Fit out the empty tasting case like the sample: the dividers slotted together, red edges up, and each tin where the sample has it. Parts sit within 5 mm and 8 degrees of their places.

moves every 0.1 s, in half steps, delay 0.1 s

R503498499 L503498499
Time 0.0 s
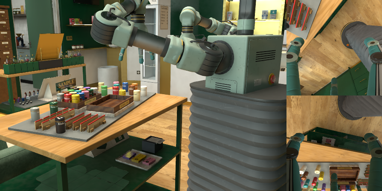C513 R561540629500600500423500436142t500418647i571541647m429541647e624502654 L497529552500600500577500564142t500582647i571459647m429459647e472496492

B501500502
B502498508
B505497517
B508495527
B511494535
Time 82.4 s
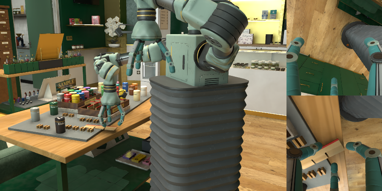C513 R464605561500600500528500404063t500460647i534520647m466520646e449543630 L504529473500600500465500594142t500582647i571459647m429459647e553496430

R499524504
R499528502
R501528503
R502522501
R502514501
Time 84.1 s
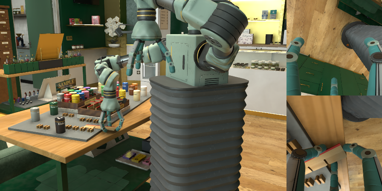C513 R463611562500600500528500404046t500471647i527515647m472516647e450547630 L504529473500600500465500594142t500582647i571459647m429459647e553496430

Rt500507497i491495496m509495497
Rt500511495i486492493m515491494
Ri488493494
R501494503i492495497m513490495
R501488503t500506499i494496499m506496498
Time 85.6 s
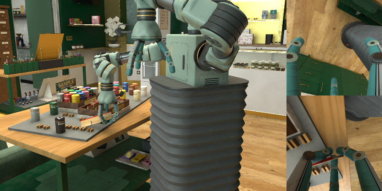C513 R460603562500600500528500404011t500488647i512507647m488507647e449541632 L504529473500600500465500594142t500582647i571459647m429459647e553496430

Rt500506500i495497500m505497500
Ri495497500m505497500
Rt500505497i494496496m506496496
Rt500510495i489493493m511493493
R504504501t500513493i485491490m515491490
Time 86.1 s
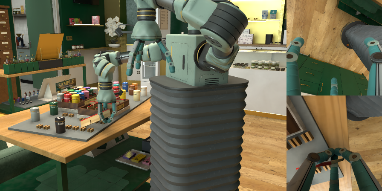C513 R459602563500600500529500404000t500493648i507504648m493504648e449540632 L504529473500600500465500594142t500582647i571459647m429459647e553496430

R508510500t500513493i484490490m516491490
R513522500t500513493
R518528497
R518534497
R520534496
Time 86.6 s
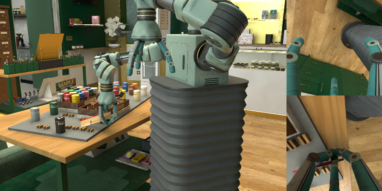C513 R460605562500600500528500404000t500495647i506504647m494504647e449543632 L504529473500600500465500594142t500582647i571459647m429459647e553496430

R517530499
R513522500
R508512500
hold
hold
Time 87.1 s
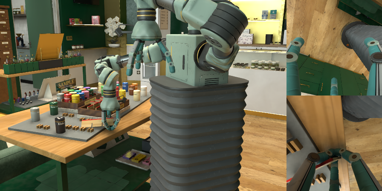C513 R463611562500600500529500404000t500495647i506504647m494504647e450547630 L504529473500600500465500594142t500582647i571459647m429459647e553496430

hold
Rt500512493i485491490m515491490
Rt500501497i495496495m505496495
Rt500480501i514507500m486507500
Rt500472500i527515500m478512500
Rt500471500i527516501m473516501
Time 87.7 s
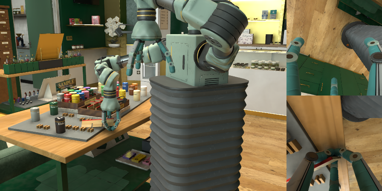C513 R463611562500600500528500404003t500489647i508504646m492504646e450547630 L504529473500600500465500594142t500582647i571459647m429459647e553496430

hold
hold
hold
Rt500499500
hold
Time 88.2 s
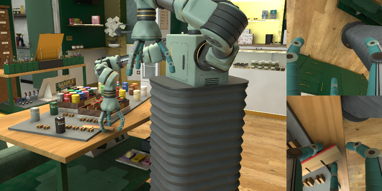C513 R463611562500600500528500404062t500461647i534520647m466520647e450547630 L504529473500600500465500594142t500582647i571459647m429459647e553496430

R501496503
R501492503
R501486503
R501478503
R502470501
R502466501
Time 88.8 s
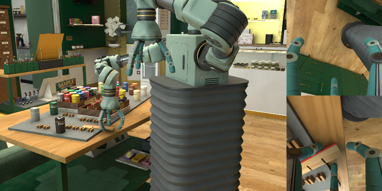C513 R463609562500600500528500404064t500460647i535520647m465520647e450546630 L504529473500600500465500594142t500582647i571459647m429459647e553496430

R502466501
R501476503
R501486503
hold
hold
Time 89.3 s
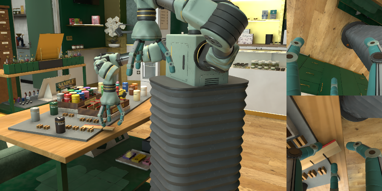C513 R463604562500600500528500404064t500460647i535520647m465520647e449543630 L505529473500600500465500594142t500582647i571459647m429459647e553496430

hold
R492498504500492500500t500508500i492496500m507496500
R481498507500482500500t500512500i489494500m511494500
R460498513500464500500t500512500i489494500m511494500
R442498517500448500500t500512500i489493500m511494500
R424500522500434500500t500512500i489493500m511494500
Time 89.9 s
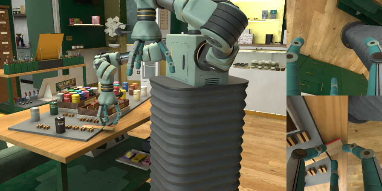C513 R461604562500600500537500407043t500471647i526515647m474515647e449542631 L505529473500600500465500594142t500582647i571459647m429459647e553496430

R414500525498426499500t500512500i489494500m511494500
R412498527498422499500t500503499i495497498m505497498
R410498526497422501500t500503500i496498499m503498499e498462512
R412498527499422502500t500503499i496497498m504498498
R411498524499422502500t500508497i491495496m508495496
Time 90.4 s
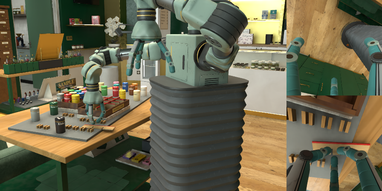C513 R441604567501600500581499441015t500484646i513508646m486508646e449535636 L504529474500600500465500594142t500582647i571459647m429459647e553496430

R418504522499432502500t500501500i499500500m500500501
R427512519499446502500t500503499i497498499m503498499
R447518515499468502500t500497502i504502503m497501503
R467518511i503502502
R486516506
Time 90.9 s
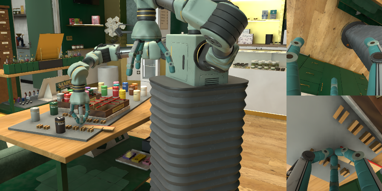C513 R426606571500600499597500477006t500488645i509505645m490506645e448531636 L504529474500600500465500594142t500582647i571459647m429459647e553496430

R495514503
R502510501
R508506500
R515502498
R522502496m500501500
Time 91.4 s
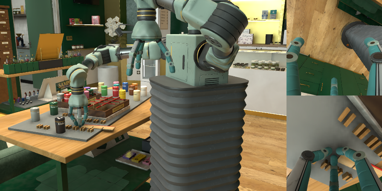C513 R424609571500600499598500479012t500485647i512507647m488506647e448532636 L505529474500600500465500594142t500582647i571459647m429459647e553496430

R529502494
R534502492501498498500t500502499
R537502491t500503499
R535502490
R532502491
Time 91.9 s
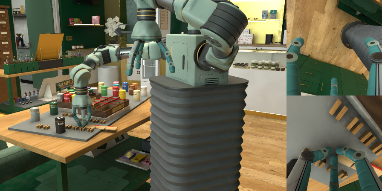C513 R429609569500600500598500480011t500486646i512506646m488506646e448532636 L504529474500600500465500594142t500582647i571459647m429459647e553496430

R530502493t500499500
R525502495t500499500
R520502496i501503501
R511496499m499502501
R506492502i501504501m499503501
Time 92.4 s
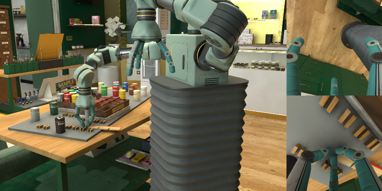C513 R433609568500600499598500480011t500486646i512505646m488506646e448533635 L504529474500600500465500594142t500582647i571459647m429459647e553496430

R501482503
R501472503500498500500i500501500m500501500
R508466500500484500500i500499500m500499500
R517466499500466500500
R530476497500440500500
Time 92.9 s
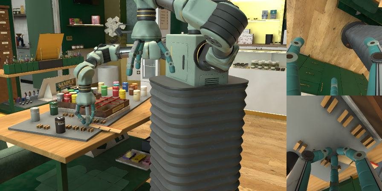C513 R434605568500600500599500484013t500486646i512508647m488508647e448531636 L504529474500600500465500594142t500582647i571459647m429459647e553496430

R539486496500422500500
R546494494500410500500
R548496494500406500500
R550498495500404500500
R548496494500404500500
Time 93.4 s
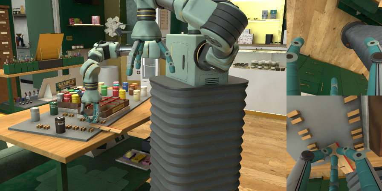C513 R441603567500600500594500534013t500486646i512507647m488507647e448526635 L504529474500600500465500594142t500582647i571459647m429459647e553496430

R550498495500404500500
R548496494500406500500
R545498495500410500500
R541498496500418500500
R532498498498436499500
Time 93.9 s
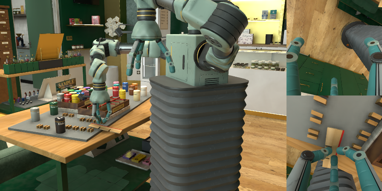C513 R452603565500600500545500589013t500486646i512507647m488507647e447522632 L505529473500600500465500594142t500582647i571459647m429459647e553496430

R523496499500456500500
R515496500500476500500
hold
hold
hold
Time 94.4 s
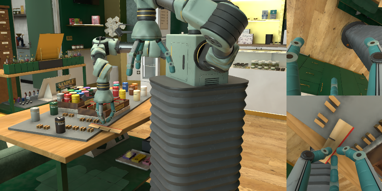C513 R456603565500600500521500598013t500486646i512507647m488507647e447520631 L504529473500600500465500594142t500582647i571459647m429459647e553496430

R502500501499500502500t500496501i504502500m497502500
R504502501501500504500t500487501i511506500m489506500
R506506502503500509500t500480500i517510500m482510500
R508508502504500514500t500477500i521512500m479512500
R508510502505500516500
R508510500505500518500
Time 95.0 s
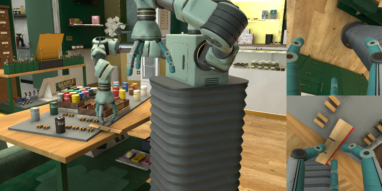C513 R456604565496600501521499598050t500466647i528516647m472516647e447520629 L504529474500600500465500594142t500582647i571459647m429459647e553496430

R508508502506500514500e496496472
R506506502503500509500e498492474
R503508503
R501514503499500502500
R499520504
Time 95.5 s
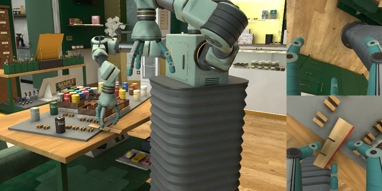C513 R457606565486599504521498598069t500458647i537521647m463521647e446519624 L504529473500600500465500594142t500582647i571459647m429459647e553496430

R499520504
R499516504
R499512502
hold
R499502502
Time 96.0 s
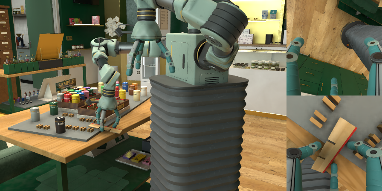C513 R456610565486599504521499598069t500458647i537521647m463521647e446522624 L504529473500600500465500594142t500582647i571459647m429459647e553496430

hold
hold
Rt500506500i496497500m505497500
R501500503
Rt500506500i495498500m505497500
R504500501i495498500
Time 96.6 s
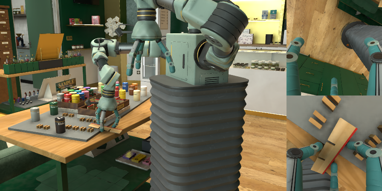C513 R456610565486599504521499598063t500462647i536521647m466519647e446522624 L505529473500600500465500594142t500582647i571459647m429459647e553496430

R504500501500500500500
Ri495497500
R504496501t500501499
R502492501
R499486502t500502499i498499499m502499499
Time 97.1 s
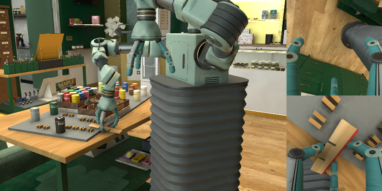C513 R456610565486599505521498598059t500464647i536520647m469518647e446522624 L504529473500600500465500594142t500582647i571459647m429459647e553496430

R495480503t500507499i496498499m507496498
R486474506t500511498i493495498m511493497
R479470508t500510497i492494497m510493497
R468468509t500505498i494496498
R463466509t500491501i503502501m492505502
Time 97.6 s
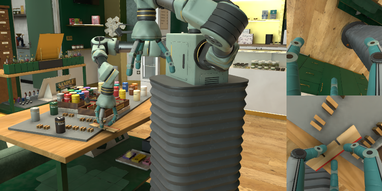C513 R454607566486599504521499598039t500474645i527515645m478513644e446520625 L505529473500600500465500594142t500582647i571459647m429459647e553496430

R463470509t500490503
R474480509
Rt500498501
Ri501501501
hold
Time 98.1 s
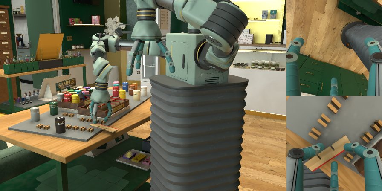C513 R448602567486599504521499598053t500465647i530517646m470517646e447516629 L504529473500600500465500594142t500582647i571459647m429459647e553496430

hold
Le492508500
Le485516500
Rt500505500i496498500m503498500 L499498502t500496500i496502500m504502500
Rt500513500i489494500m510494500 L489502501503500503500t500488500i489506500m511506500e482524498
Rt500513500i489494500 L477506501507498504500t500488500i490506500m510506500
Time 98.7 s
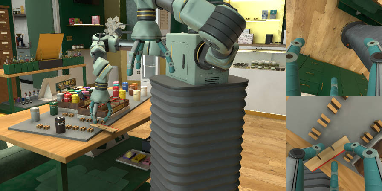C513 R448602567486599504521499598049t500468647i528517647m472516646e447516629 L504529473500600500465500594142t500579647i568461647m432461647e552498430

Rt500513500i489493500m510494500 L465512499510496507500t500490500i491506500m509506500
Rt500506500i490494500m510494500 L458518499512496508500t500494500i491506500m509506500
Rt500506499i495497499m504498500 L454522500512496510500t500495500i490505500m510505500
Rt500504500i496498500m505497500 L453524502513494511500t500495500i490505500m510505500
Rt500504499i496498498m503498499 L455528505515494511500t500494500i490505500m510505500
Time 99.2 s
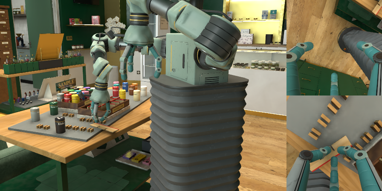C513 R448602567486599504521499598018t500484647i514508647m484509647e447516629 L496533473495600508463491592107t500564647i552470647m448470647e549503429

Rt500506497i491495496m508496496 L455532505517494514500t500493500i490506500m510506500
Rt500499500i499500500m501499500 L456536507519494514500t500492500i490506500m510506500
Rt500498501 L457540510519494514500t500491500i490506500m510506500
L462544515520492515500t500491500i490506500m510506500
Ri502501501 L464550520520492517500t500491500i489506500m511506500
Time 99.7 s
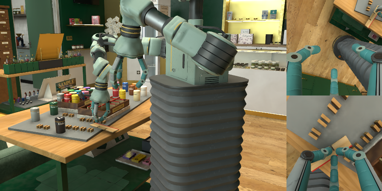C513 R448602567486599504521499598011t500486646i511507646m488507646e447516629 L486540474485597520460476589076t500552647i537478647m463478647e547513428

L469554524522492517500t500489500i489506500m511506500
L473558527522492517500t500488500i489507500m511507500
L480562531524492518500t500488500i489506500m511506500
L485564535524492518500t500487500i495503500m505503500
L490568539524492518500t500487499i496503499m504503499e527588502
